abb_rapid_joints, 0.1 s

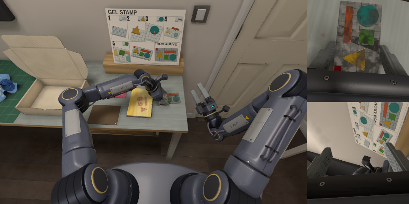R joints 22 51 -5 125 121 102 69, 495 -184 171, 81 46 35, 38 4 -92, 91. L joints 25 84 69 82 105 -56 -30, 554 -45 18, 8 -57 -82, -99 -14 0, 75. Torso joints 478. Base. Camera 46 3 682, 58 3 -81, 5 -100 0
T_ROB_R: MoveAbsJ [22.0,51.0,-5.2,125.5,121.3,101.6,68.8], vmax, fine, tool0;
T_ROB_R: g_MoveTo 91.5;
T_ROB_L: MoveAbsJ [24.6,83.7,69.4,82.4,105.0,-55.7,-30.1], vmax, fine, tool0;
T_ROB_L: g_MoveTo 75.4;
Set_torso [477.8];
Set_base [0.0,0.0,0.0];

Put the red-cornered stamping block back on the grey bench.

T_ROB_L: MoveAbsJ [24.4,83.6,69.3,82.3,105.0,-56.0,-29.9], vmax, fine, tool0;
T_ROB_L: g_MoveTo 90.4;
Set_base [0.0,0.1,0.0];
